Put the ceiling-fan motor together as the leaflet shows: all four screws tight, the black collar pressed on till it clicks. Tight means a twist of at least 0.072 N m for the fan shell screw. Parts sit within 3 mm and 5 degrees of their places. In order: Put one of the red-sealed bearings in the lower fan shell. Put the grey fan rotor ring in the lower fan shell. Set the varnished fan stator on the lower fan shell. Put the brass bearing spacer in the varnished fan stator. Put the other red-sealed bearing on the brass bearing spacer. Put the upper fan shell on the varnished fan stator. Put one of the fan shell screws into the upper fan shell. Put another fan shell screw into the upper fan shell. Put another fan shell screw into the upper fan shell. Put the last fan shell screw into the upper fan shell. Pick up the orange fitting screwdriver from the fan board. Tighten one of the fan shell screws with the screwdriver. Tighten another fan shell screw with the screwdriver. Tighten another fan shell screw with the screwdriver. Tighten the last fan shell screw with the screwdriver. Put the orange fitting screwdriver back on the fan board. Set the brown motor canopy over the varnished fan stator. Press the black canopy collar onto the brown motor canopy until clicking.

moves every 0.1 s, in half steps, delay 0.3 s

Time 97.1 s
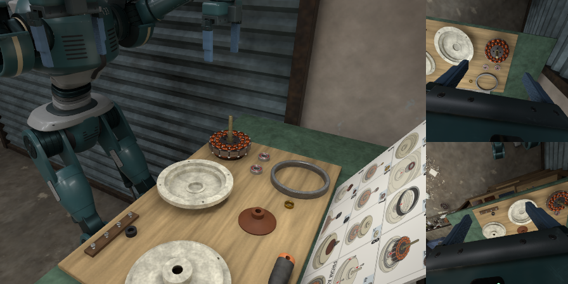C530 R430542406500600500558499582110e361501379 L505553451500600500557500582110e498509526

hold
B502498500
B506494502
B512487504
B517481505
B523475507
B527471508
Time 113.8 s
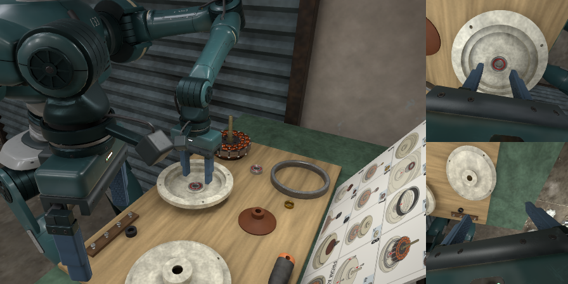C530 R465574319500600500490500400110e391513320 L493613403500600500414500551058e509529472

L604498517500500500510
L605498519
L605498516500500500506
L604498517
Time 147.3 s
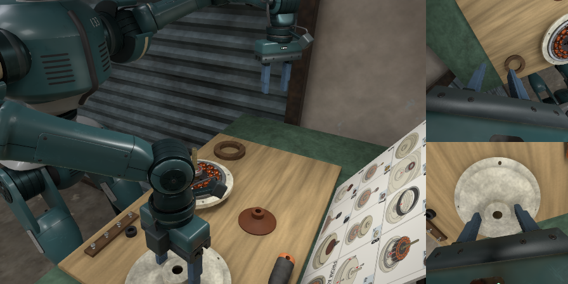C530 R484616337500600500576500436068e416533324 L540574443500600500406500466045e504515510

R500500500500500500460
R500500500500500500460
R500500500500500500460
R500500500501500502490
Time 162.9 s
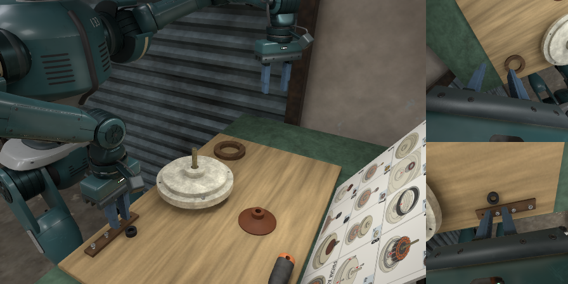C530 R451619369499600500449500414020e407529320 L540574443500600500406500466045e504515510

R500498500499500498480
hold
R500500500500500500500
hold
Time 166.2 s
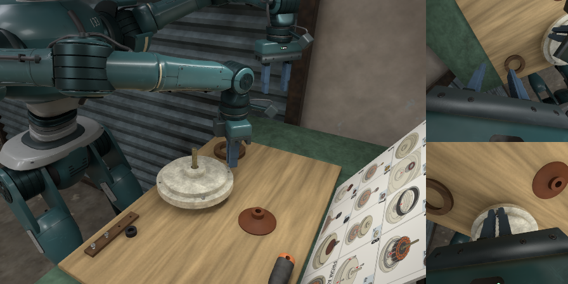C530 R511606407500600500525500403008e450536366 L540574443500600500406500466045e504515510

R498514501
R498514501
R500512500
R500512500
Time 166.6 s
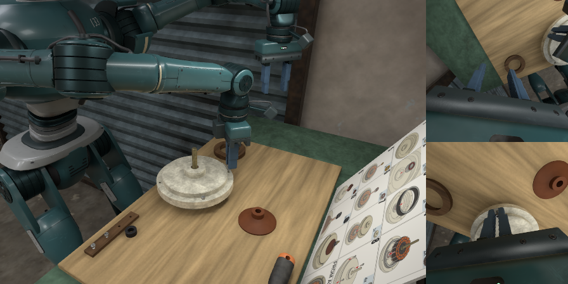C530 R511608407500600500524500403008e450537366 L540574443500600500406500466045e504515510

R500514500
R498514501
R500510500
hold
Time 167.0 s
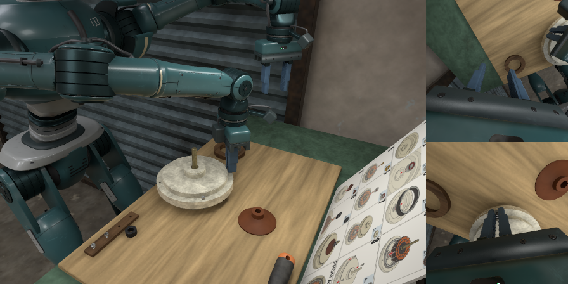C530 R511611407500600500524500403008e450538367 L540574443500600500406500466045e504515510

hold
R498502501
R500498500
R500496500
hold
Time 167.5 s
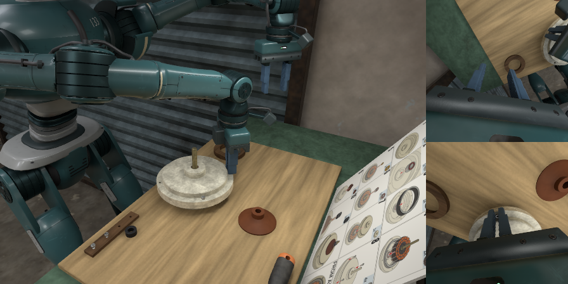C530 R511611407500600500524500403008e450538367 L540574443500600500406500466045e504515510

hold
R500496500500500500510
R500498500500500500508
hold
hold
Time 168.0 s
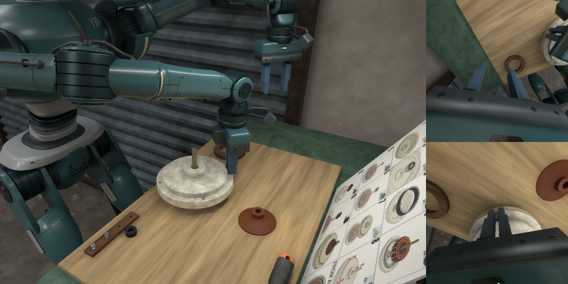C530 R511611407500600500525500403008e450538367 L540574443500600500406500466045e504515510

R497486499
R497460499
R493432492500498500500
R480412486500494500500
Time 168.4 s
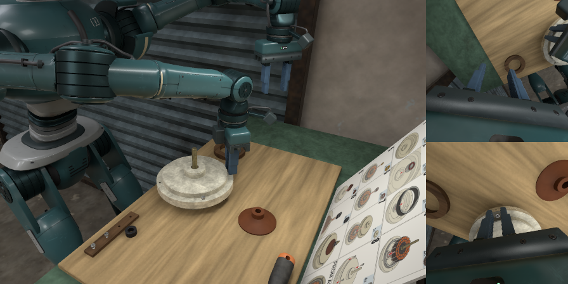C530 R511611407500600500525500403016e450538367 L540574443500600500406500466045e504515510

R459414471500486500500e470438450
R437428456500478500500e456442431
R422448447501474502500e445454419
R414462442501472502500
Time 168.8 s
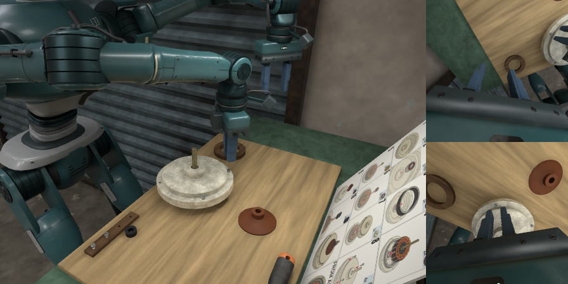C530 R508596405500600500528500404016e446527360 L540574443500600500406500466045e504515510

R410474439501472502503
R409484438500472500500
R408494436498470501500
R406504437499470503500
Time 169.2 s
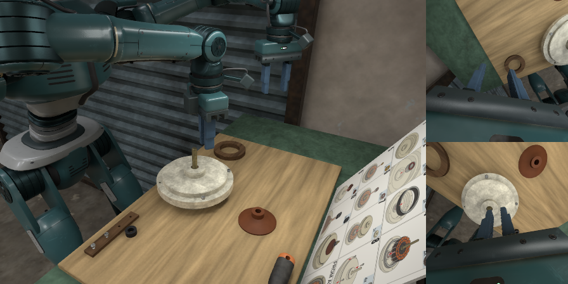C530 R489585393500600500547500412019e434520343 L540574443500600500406500466045e504515510

R407518439499470503500
R410534439501470502500
R417552443501470502500e421526449
R425566449501472502500
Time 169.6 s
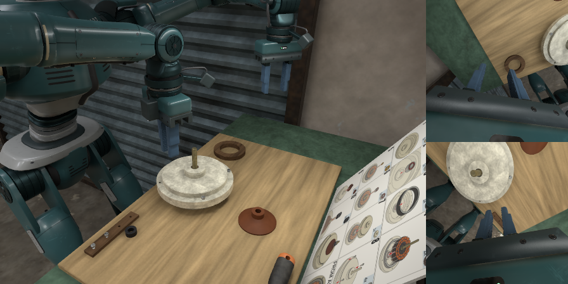C530 R470585380501600500565500424019e417520328 L540574443500600500406500466045e504515510

R432576457498472501500
R437582461498472501500
R449578465500476500500
R465568477500484500500
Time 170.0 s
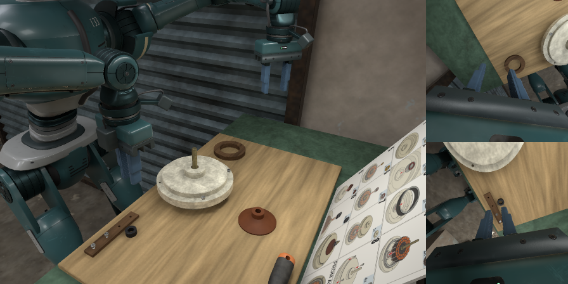C530 R456596370500600501578500437019e401527318 L540574443500600500406500466045e504515510

R481548488500492500500
R493524497
hold
hold
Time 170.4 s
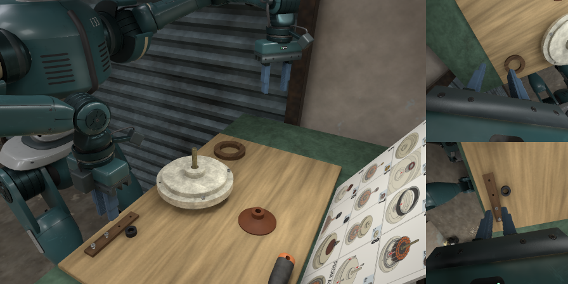C530 R446611364500600500586500449019e394534315 L539574443500600500406500466045e504515510

hold
R499518498
R499534498
R497538499
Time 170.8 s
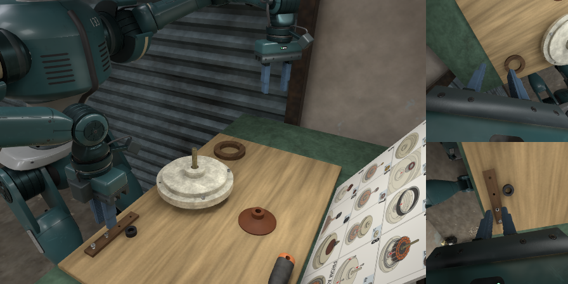C530 R446613364500600500586500450019e394535315 L540574443500600500406500466045e504515510

R500528500e511504503
R500516500e509502504
hold
hold
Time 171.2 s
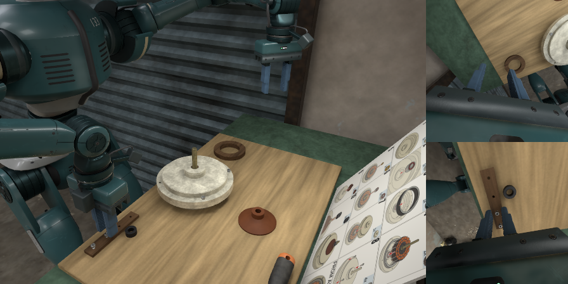C530 R446620363500600500586500449019e396537315 L540574443500600500406500466045e504515510

R500498500500500500481
hold
hold
hold
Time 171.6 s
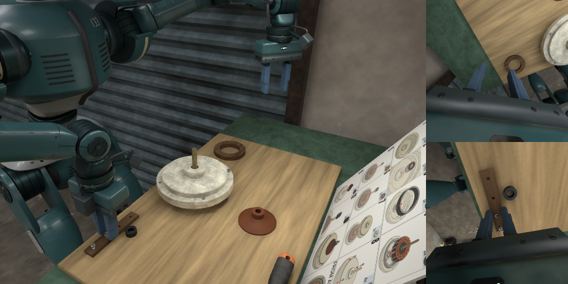C530 R446620363500600500586500449012e396538315 L540574443500600500406500466045e504515510

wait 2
R500490500
R501478502
R508464514500494500500
R517456529500488500500
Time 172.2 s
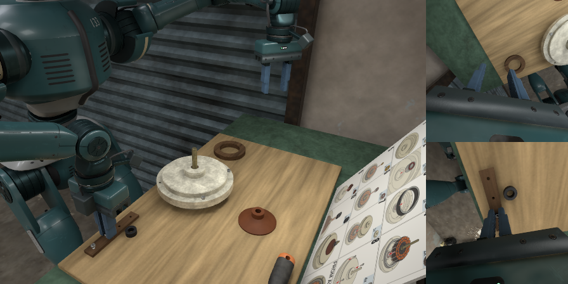C530 R446620363500600500586500449008e396537315 L540574443500600500406500466045e504515510

R531446549500478500500
R542440566500472500500
R549446578500468500500e585466540
R552456583500466500500e586470546
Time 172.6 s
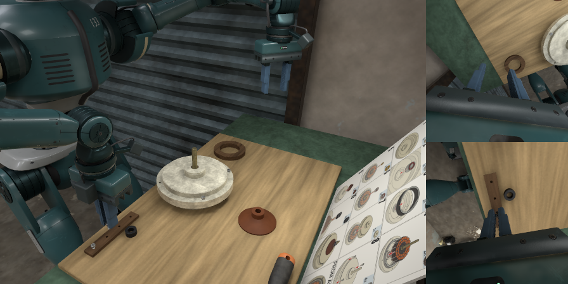C530 R449611369500600500590500457008e401533317 L540574443500600500406500466045e504515510

R556470590502464499500e588480554
R557486592502466499500
R558494593502466499500
R558500593502468499500
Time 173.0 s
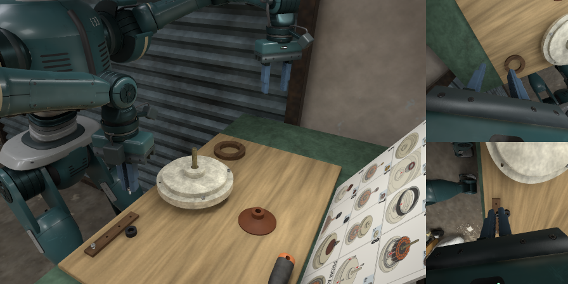C530 R460601386500600500598500480008e419527327 L540574443500600500406500466045e504515510

R558504593502468499500
R557508592500468500500
R555510588501468497500
R550512580501472497500
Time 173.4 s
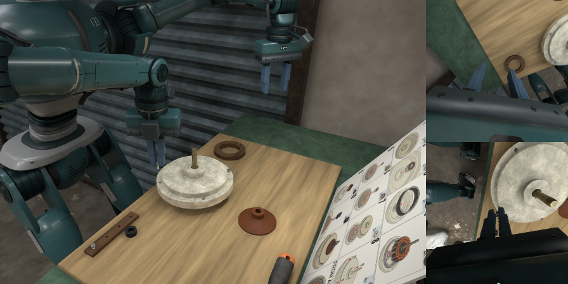C530 R471601403500600500600500501008e436529342 L540574443500600500406500466045e504515510

R536522556501480497500
R521532532502488499500
R509526511
hold
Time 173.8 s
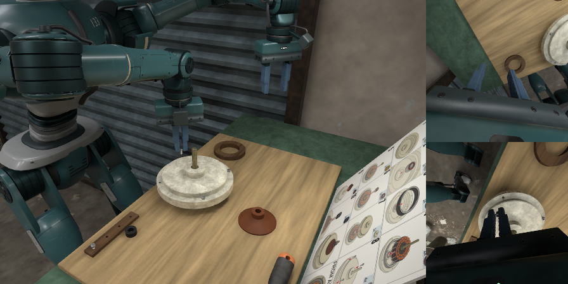C530 R481603421500600500597500522008e446533358 L540574443500600500406500466045e504515510

hold
hold
R498506497
R497510495
